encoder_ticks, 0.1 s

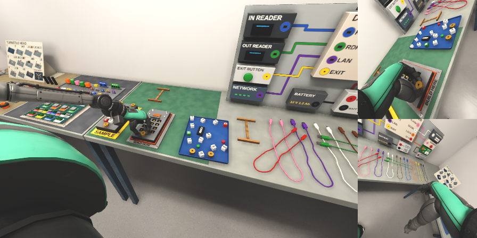R joints 118 106 -67 134 -89 103 -137, 288 -398 362, -1 1 -100, 94 -34 -1, 96, tips 15 -12 123, 21 106 124, 4 106 125, -13 107 122, -28 104 102. L joints 25 107 -53 112 115 -22 -27, 387 437 52, -1 -1 -100, -94 35 0, 16, tips 15 -32 124, 24 -63 125, 6 -62 125, -10 -43 56, -22 -42 51. Torso joints 320. Base. Camera 96 47 505, 64 43 -64, 54 -84 -3
3393,3256,1282,3569,1036,3221,491,96,15,-12,123,21,106,124,4,106,125,-13,107,122,-28,104,102,2338,3261,1442,3317,3353,1799,1741,16,15,-32,124,24,-63,125,6,-62,125,-10,-43,56,-22,-42,51,320,0,0,2048

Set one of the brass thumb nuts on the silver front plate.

3393,3253,1283,3570,1037,3223,493,96,15,-12,123,21,106,124,4,106,125,-13,107,122,-28,104,102,2420,3219,1389,3263,3470,1705,1510,0,19,-57,114,22,-49,121,5,-51,120,-10,-43,57,-21,-41,51,320,0,0,2048
